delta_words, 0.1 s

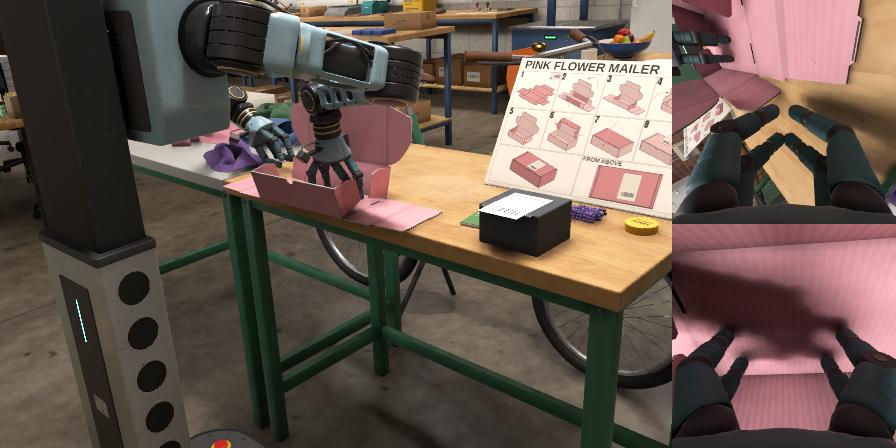R -29 446 1405, 8 99 7, -69 1 72, 106, tips 18 -60 130, 19 62 130, -19 51 132, -19 -51 132. L -167 422 1660, 61 62 -49, -37 77 51, 8, tips 18 12 131, 19 -12 131, -19 -7 132, -19 7 132. Base. Camera 1282, -3 35 94, 100 7 0

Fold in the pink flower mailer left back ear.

R right 1 down 11 tipaway 1 close 17t500514502i500479504m500488501r500512501 L right 57 down 3 near 4 tipaway 3 cw 1 tipright 1 close 8t500494500i500505500m500503499r500497499 B500500500
